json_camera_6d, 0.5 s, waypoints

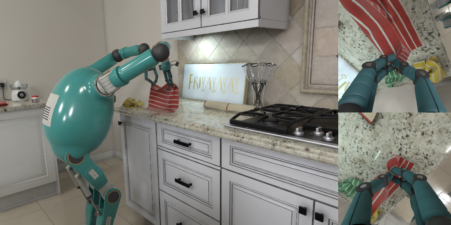R 11 -181 1733, 25 92 32, -17 37 -91, 0, tips 0 -11 144, 12 2 145, -12 0 146. L -108 -205 1873, 24 91 33, -97 24 2, 0, tips 0 6 145, 12 -5 147, -12 -3 146. Base. Camera 1242, -3 -98 -19
{"right": {"position": [0.011, -0.181, 1.733], "rotation": [0.954, -0.168, -0.250, -0.175, 0.366, -0.914], "gripper": 0.000, "thumb": [0.000, -0.011, 0.144], "index": [0.012, 0.002, 0.145], "middle": [-0.012, 0.000, 0.146]}, "left": {"position": [-0.108, -0.205, 1.873], "rotation": [0.057, 0.324, -0.944, -0.970, 0.243, 0.025], "gripper": 0.000, "thumb": [0.000, 0.006, 0.145], "index": [0.012, -0.005, 0.147], "middle": [-0.012, -0.003, 0.146]}, "base": [0.000, 0.000, 0.000]}

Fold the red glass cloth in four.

{"right": {"position": [0.042, -0.156, 1.758], "rotation": [0.943, -0.206, -0.263, -0.163, 0.403, -0.901], "gripper": 0.000, "thumb": [0.000, 0.013, 0.130], "index": [0.012, -0.017, 0.135], "middle": [-0.012, -0.019, 0.134]}, "left": {"position": [-0.077, -0.181, 1.898], "rotation": [0.063, 0.345, -0.937, -0.959, 0.281, 0.039], "gripper": 0.000, "thumb": [0.000, -0.020, 0.128], "index": [0.012, 0.018, 0.134], "middle": [-0.012, 0.017, 0.135]}, "base": [0.000, 0.000, 0.000]}
